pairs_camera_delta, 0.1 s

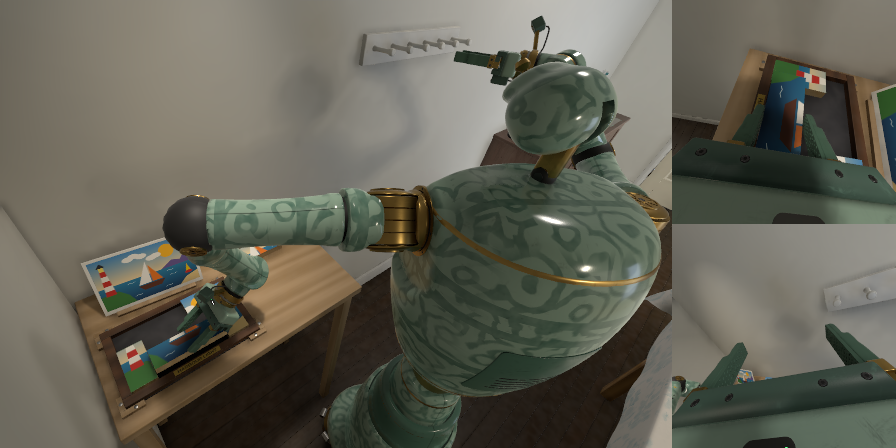R 303 -399 799, -89 -32 31, 43 -43 79, 110. L -347 267 793, -67 74 -1, -63 -57 52, 54. Camera 827, 11 -74 -66

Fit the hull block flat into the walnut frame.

R: position x=+0 y=+0 z=+0 | L: position x=-1 y=+4 z=+3 grip=-10
